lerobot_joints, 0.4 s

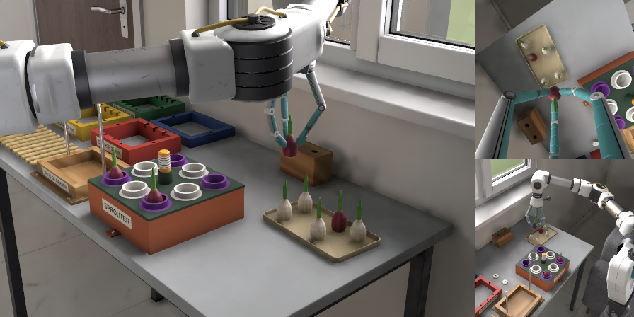R joints 102 33 -86 65 -90 97 91, 684 -175 170, 1 0 -100, -52 86 -1, 22, tips 0 -17 199, 15 9 200, -16 9 200. Torso joints 253. Base. Camera -129 -1004 605, 59 72 -38, 78 -63 0
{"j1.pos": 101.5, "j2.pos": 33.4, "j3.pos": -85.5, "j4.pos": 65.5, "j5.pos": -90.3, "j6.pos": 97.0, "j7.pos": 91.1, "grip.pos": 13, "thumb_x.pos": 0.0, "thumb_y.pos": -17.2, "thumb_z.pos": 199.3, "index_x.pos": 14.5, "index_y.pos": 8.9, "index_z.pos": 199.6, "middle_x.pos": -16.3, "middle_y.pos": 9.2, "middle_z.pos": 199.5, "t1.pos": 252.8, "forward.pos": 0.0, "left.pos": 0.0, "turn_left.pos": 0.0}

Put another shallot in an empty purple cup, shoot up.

{"j1.pos": 102.7, "j2.pos": 26.9, "j3.pos": -84.7, "j4.pos": 74.6, "j5.pos": -87.7, "j6.pos": 98.8, "j7.pos": 107.0, "grip.pos": 4, "thumb_x.pos": 0.0, "thumb_y.pos": -12.7, "thumb_z.pos": 198.1, "index_x.pos": 7.5, "index_y.pos": 4.7, "index_z.pos": 197.5, "middle_x.pos": -10.1, "middle_y.pos": 5.4, "middle_z.pos": 197.5, "t1.pos": 253.0, "forward.pos": 0.0, "left.pos": 0.1, "turn_left.pos": 0.0}
